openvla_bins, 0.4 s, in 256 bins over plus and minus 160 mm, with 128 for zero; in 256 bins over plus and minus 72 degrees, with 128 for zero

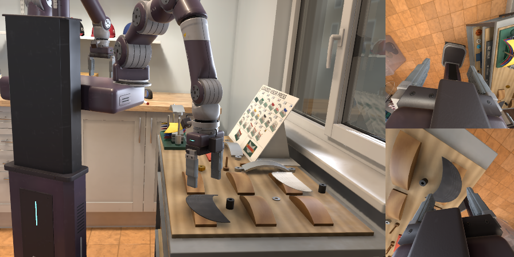R 31 128 917, -2 98 19, -69 13 -71, 81. L -415 -248 1606, -6 97 24, 95 13 -27, 94. Base. Camera 455, 6 -97 -24

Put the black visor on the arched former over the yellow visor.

130 130 120 121 162 132 219 128 128 128 128 128 128 255 128 128 128
